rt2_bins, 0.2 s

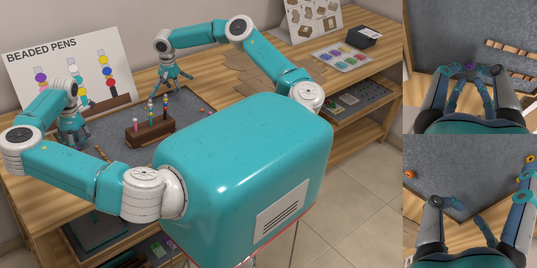R 594 -216 70, -3 -14 -99, 100 -7 -2, 24, tips 0 -19 111, 96 0 109, 0 18 111, -94 0 110. L 548 217 57, -1 -1 -100, -55 -84 2, 25, tips 0 19 123, 18 0 124, 0 -19 124, -18 0 123. Base. Camera -418 564 930, 56 -52 -65, -65 -76 6

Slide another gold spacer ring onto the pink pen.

0 130 128 124 126 125 101 207 128 128 128 128 128 128 128 128 128 128 128 128 128 128 128 128 128 128 205 128 128 128 128 128 128 128 128 128 128 128 128 128 128 128
